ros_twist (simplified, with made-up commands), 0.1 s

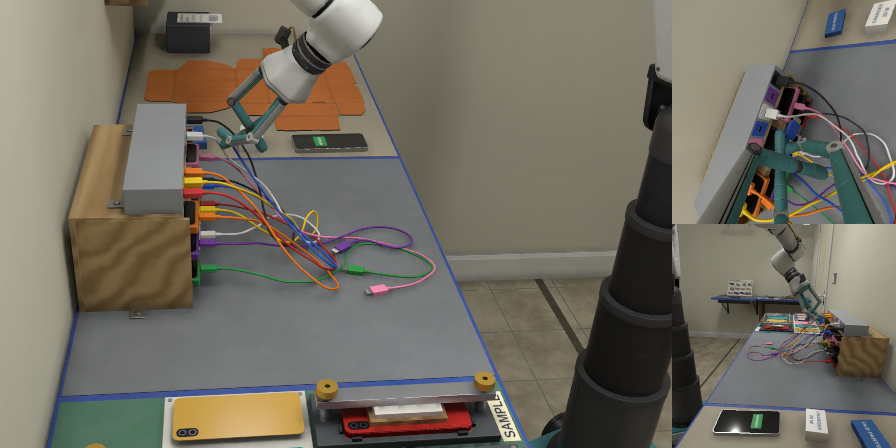R 610 -375 1031, 46 -48 -75, -62 43 -65, 41, tips 0 53 154, -15 5 187, 6 -10 186. Base. Camera 1068 762 1596, -44 -74 -50, -87 48 5

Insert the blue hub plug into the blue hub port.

twist: {linear: {x: -0.032, y: 0.038, z: 0.030}, angular: {x: 0.07, y: 0.01, z: 0.00}}
gripper: {position: 0.048}
thumb: {thumb_x: 0.000, thumb_y: 0.000, thumb_z: 0.000}
index: {index_x: 0.000, index_y: 0.000, index_z: 0.000}
middle: {middle_x: 0.000, middle_y: 0.000, middle_z: 0.000}
cmd_vel: {linear: {x: 0.000, y: 0.000}, angular: {z: 0.00}}
